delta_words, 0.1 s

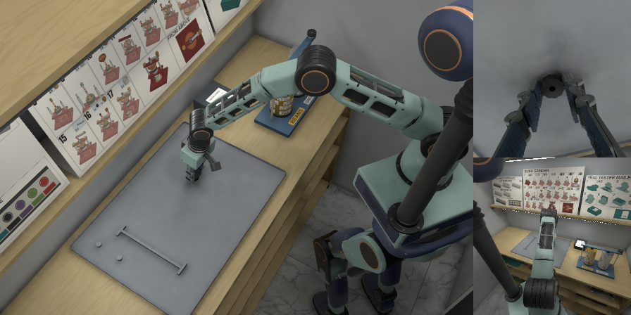R -137 1221 828, -14 98 10, -56 0 -83, 31. Base. Camera 1252, 0 81 59, 100 0 0

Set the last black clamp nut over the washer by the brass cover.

R up 4 close 6 B500500500
